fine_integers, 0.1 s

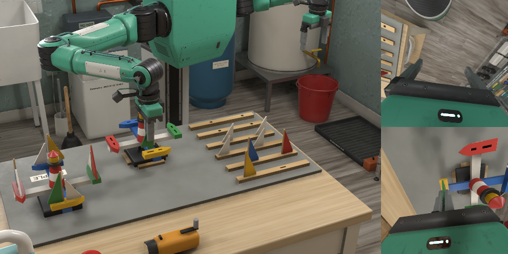R 515 -524 988, 0 0 -100, -97 24 0, 3. L 470 261 1095, 0 1 -100, 0 100 1, 110. Base. Camera 1748 -1349 1833, -68 55 -48, 62 78 1
51545,-52397,98754,-19366,24730,86,338,47049,26090,109461,3,-31386,-104,11000,0,0,0

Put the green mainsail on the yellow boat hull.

51518,-52410,98235,-19365,24731,85,0,47031,26079,109469,2,-31389,-107,11000,-2,0,2
